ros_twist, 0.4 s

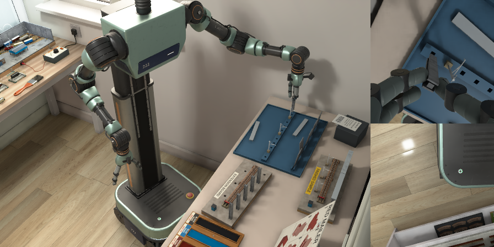R 99 -240 670, 0 0 -100, -1 100 0, 126, tips 0 -75 146, 12 74 147, -12 74 147. L 472 541 908, -1 1 -100, 72 -69 -1, 8, tips 0 10 145, 12 -12 145, -12 -19 147. Base. Camera 1351 -948 2139, -58 51 -64, 68 73 -4

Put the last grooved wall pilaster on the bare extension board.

right_twist: {linear: {x: 0.000, y: 0.000, z: 0.000}, angular: {x: 0.00, y: 0.00, z: 0.00}}
right_gripper: {position: 0.126}
right_thumb: {thumb_x: 0.000, thumb_y: 0.000, thumb_z: 0.000}
right_index: {index_x: 0.000, index_y: 0.000, index_z: 0.000}
right_middle: {middle_x: 0.000, middle_y: 0.000, middle_z: 0.000}
left_twist: {linear: {x: 0.021, y: -0.052, z: 0.171}, angular: {x: 0.00, y: 0.00, z: -0.01}}
left_gripper: {position: 0.000}
left_thumb: {thumb_x: 0.000, thumb_y: 0.000, thumb_z: 0.000}
left_index: {index_x: 0.000, index_y: 0.000, index_z: 0.000}
left_middle: {middle_x: 0.000, middle_y: 0.000, middle_z: 0.000}
cmd_vel: {linear: {x: 0.000, y: 0.000}, angular: {z: 0.000}}
